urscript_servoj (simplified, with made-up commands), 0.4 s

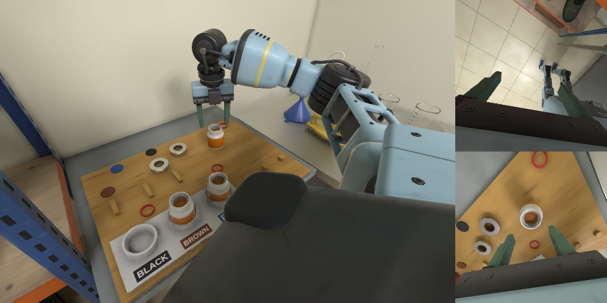R joints 108 72 -74 88 -91 102 -119, 479 -504 118, -1 1 -100, -70 -71 0, 66. L joints 44 126 13 130 -41 93 -142, 261 344 294, 0 0 -100, 0 -100 0, 110. Torso joints 442. Base. Head -56 40. Camera 141 -71 454, 43 -64 -64, -83 -55 0
right: servoj([1.8847, 1.2544, -1.2892, 1.5398, -1.5911, 1.7851, -2.0805])
right: rq_move(103)
left: servoj([0.7620, 2.1997, 0.2205, 2.2629, -0.7191, 1.6171, -2.4779])
left: rq_move(0)
set_torso([0.442])
set_base([0.000, 0.000, 0.0000])
set_head([-0.9826, 0.6927])

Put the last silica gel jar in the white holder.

right: servoj([1.8791, 1.2405, -1.2894, 1.4653, -1.6166, 1.7755, -2.1465])
left: servoj([0.7612, 2.2003, 0.2208, 2.2628, -0.7189, 1.6170, -2.4780])
